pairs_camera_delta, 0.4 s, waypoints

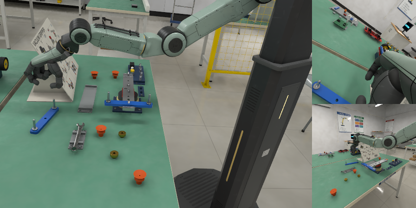R -419 -66 1043, -16 86 48, -98 -20 3, 26, tips 22 25 129, 22 87 130, 8 53 89, -13 49 79. Base. Camera 1432, 11 -87 -48

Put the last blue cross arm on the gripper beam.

position x=-9 y=+72 z=+35 rotation rx=-0.3 ry=+0.2 rz=-0.4 grip=+1 thumb thumb_x=+0 thumb_y=+0 thumb_z=+0 index index_x=-1 index_y=+1 index_z=+0 middle middle_x=+0 middle_y=+0 middle_z=+0 ring ring_x=+0 ring_y=+0 ring_z=+0 | base forward=+0 left=+0 turn_left=+0.0
